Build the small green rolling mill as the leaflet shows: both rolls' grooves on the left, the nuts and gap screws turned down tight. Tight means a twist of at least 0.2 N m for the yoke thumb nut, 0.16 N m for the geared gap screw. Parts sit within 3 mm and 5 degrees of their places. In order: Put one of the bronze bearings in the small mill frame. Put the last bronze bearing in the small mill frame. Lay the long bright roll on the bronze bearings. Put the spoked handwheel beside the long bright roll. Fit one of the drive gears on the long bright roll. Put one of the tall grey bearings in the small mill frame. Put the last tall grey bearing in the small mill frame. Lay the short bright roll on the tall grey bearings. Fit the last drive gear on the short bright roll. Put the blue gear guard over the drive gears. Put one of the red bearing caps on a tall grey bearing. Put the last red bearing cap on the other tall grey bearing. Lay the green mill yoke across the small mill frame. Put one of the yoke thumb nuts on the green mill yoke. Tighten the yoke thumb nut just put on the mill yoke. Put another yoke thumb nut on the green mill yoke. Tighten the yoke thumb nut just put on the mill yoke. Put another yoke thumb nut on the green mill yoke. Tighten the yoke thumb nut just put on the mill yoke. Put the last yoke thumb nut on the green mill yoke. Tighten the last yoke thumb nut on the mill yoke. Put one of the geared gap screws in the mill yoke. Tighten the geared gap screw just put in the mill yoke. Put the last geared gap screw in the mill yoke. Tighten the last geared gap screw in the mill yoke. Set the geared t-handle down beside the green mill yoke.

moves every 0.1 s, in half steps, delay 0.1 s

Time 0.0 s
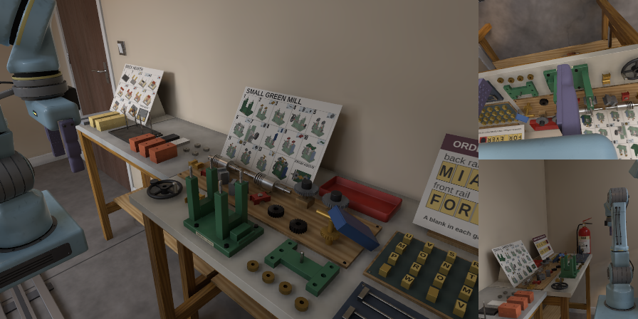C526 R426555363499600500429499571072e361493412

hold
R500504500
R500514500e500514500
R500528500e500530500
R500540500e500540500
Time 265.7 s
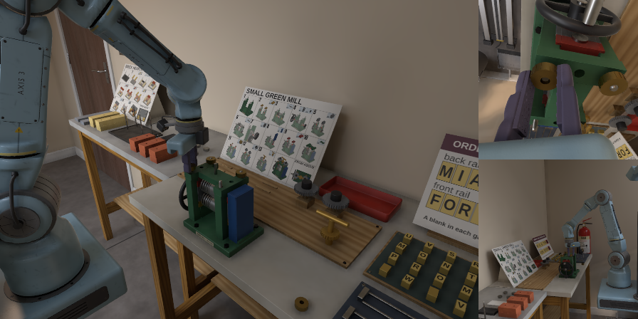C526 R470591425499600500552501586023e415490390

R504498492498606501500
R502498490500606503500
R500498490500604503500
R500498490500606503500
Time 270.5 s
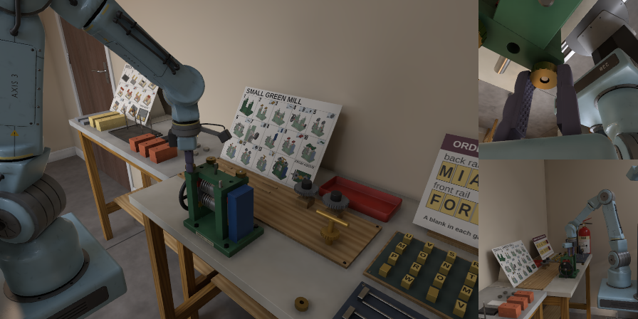C526 R469591419499600500505500400024e416489383

R491500502500578500500
R491500502500596500500
R491500505500600500500
R492500506500598500500
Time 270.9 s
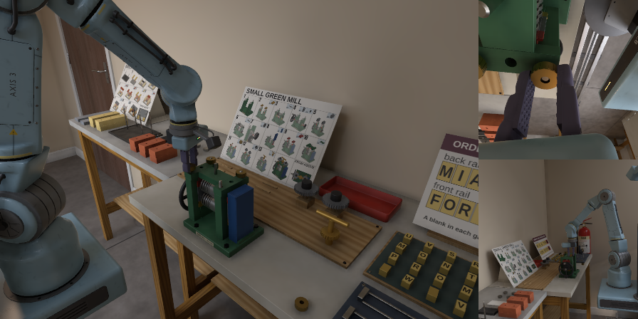C526 R467591420499600500442500418023e414489384

R495500507500598500500
R495500507498596501500
R496500508498594501500
R498500507498594501500
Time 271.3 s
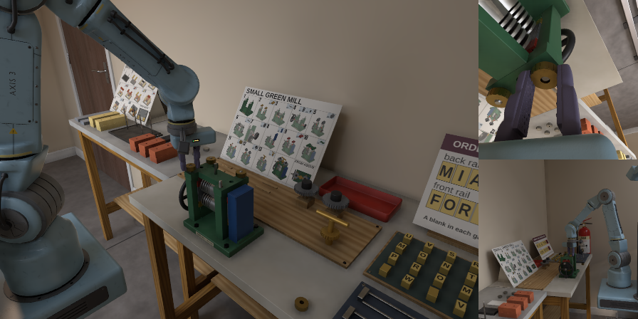C526 R466591422499600500403499478023e413489385

R501500507498596501500
R501500507498596501500
R503500507498596501500
R505500506498598501500
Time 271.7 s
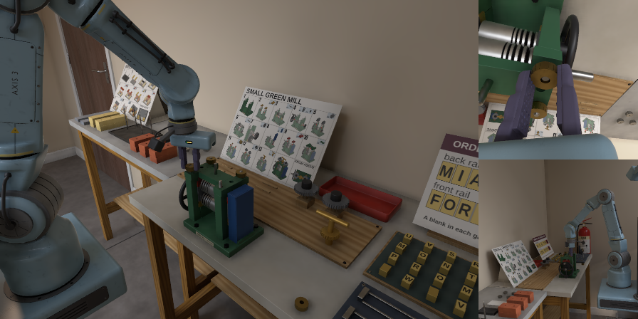C526 R466591424499600500413500549023e413489387

R507500505498598501500
R507500505498600501500
R507500502500600503500
R508500501501600502500
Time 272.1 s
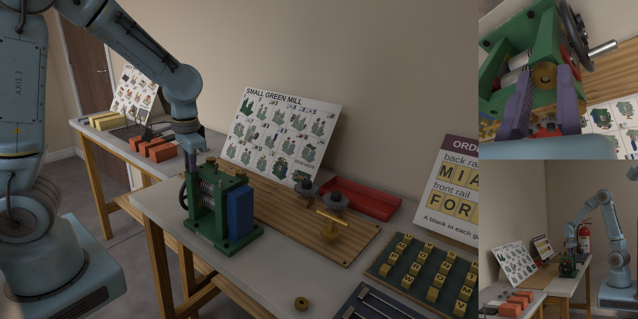C526 R468591425499600500470500595023e414489389

R507500499498600501500
R507500497498602501500
R507500497498604501500
R508500494500604503500e504502499
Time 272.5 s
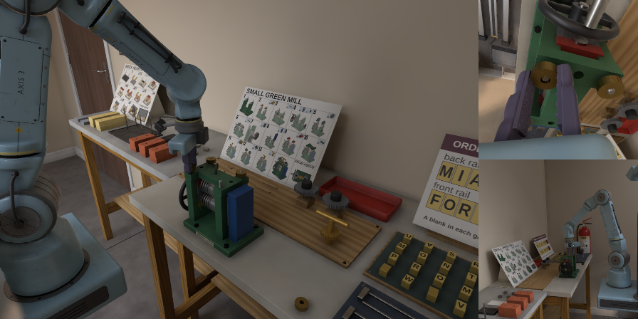C526 R470591425499600500546501589023e415490391

R507500492500604503500e503502497
R504500492498606501500e501500502
R502500490498604501500
R500500490500602503500
